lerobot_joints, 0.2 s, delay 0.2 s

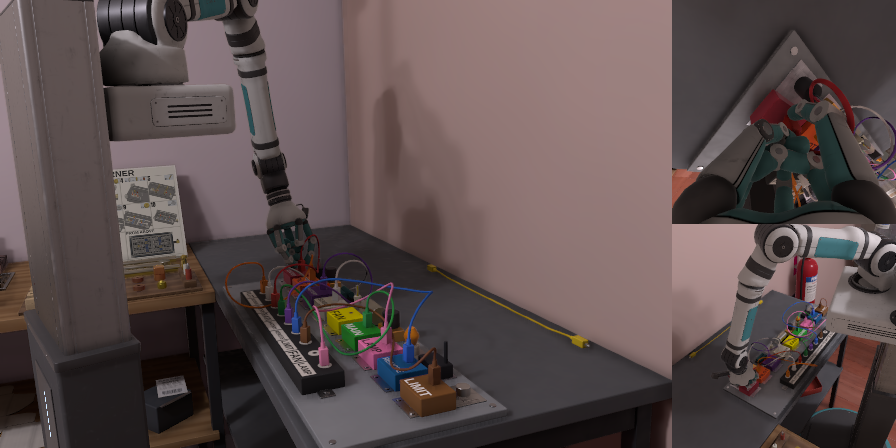R joints -40 69 95 144 -32 8, 458 231 62, 7 -35 -94, -44 -85 28, 21, tips 0 12 130, 20 -6 147, -14 -19 84, -12 17 147, 15 8 111. Torso joints 937. Base. Camera -277 -1054 445, 54 82 -19, 83 -56 -4
{"j1.pos": -39.6, "j2.pos": 68.6, "j3.pos": 95.1, "j4.pos": 144.1, "j5.pos": -31.6, "j6.pos": 8.3, "grip.pos": 13, "thumb_x.pos": 0.0, "thumb_y.pos": 11.5, "thumb_z.pos": 130.5, "index_x.pos": 20.0, "index_y.pos": -6.2, "index_z.pos": 146.9, "middle_x.pos": -13.8, "middle_y.pos": -18.6, "middle_z.pos": 84.4, "ring_x.pos": -11.9, "ring_y.pos": 17.0, "ring_z.pos": 146.9, "little_x.pos": 14.9, "little_y.pos": 7.9, "little_z.pos": 110.5, "t1.pos": 936.5, "forward.pos": 0.0, "left.pos": 0.0, "turn_left.pos": 0.0}

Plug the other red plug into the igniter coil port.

{"j1.pos": -40.1, "j2.pos": 66.8, "j3.pos": 96.4, "j4.pos": 144.3, "j5.pos": -31.7, "j6.pos": 8.4, "grip.pos": 15, "thumb_x.pos": 0.0, "thumb_y.pos": 18.5, "thumb_z.pos": 122.5, "index_x.pos": 20.1, "index_y.pos": -5.8, "index_z.pos": 147.1, "middle_x.pos": -12.6, "middle_y.pos": -16.7, "middle_z.pos": 92.7, "ring_x.pos": -11.9, "ring_y.pos": 16.6, "ring_z.pos": 147.0, "little_x.pos": 19.5, "little_y.pos": 6.4, "little_z.pos": 102.5, "t1.pos": 936.6, "forward.pos": -0.1, "left.pos": 0.1, "turn_left.pos": 0.0}
